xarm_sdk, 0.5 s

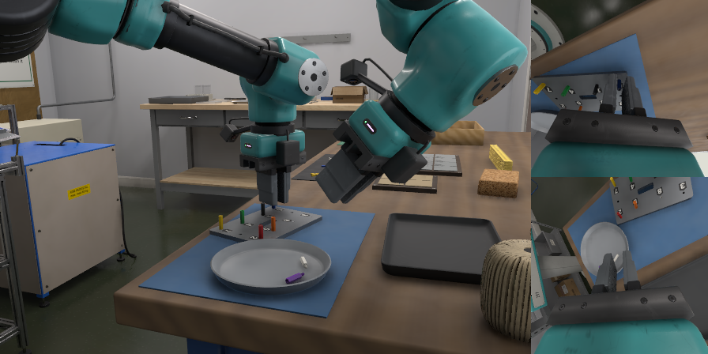R 709 -92 95, -13 67 -73, 97 -6 -23, 14. L 827 92 29, 0 1 -100, 97 -26 0, 12. Camera 249 -349 224, 77 60 -22, 62 -79 -2
right.set_servo_cartesian([708.7, -91.6, 95.4, -162.2, -40.1, 74.7])
right.set_gripper_position(125)
left.set_servo_cartesian([827.5, 92.4, 29.2, -179.8, -0.3, 75.1])
left.set_gripper_position(109)

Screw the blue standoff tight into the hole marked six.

right.set_servo_cartesian([708.7, -91.7, 95.4, -162.2, -40.1, 74.7])
right.set_gripper_position(120)
left.set_servo_cartesian([827.4, 92.3, 28.7, -180.3, -0.1, 133.3])
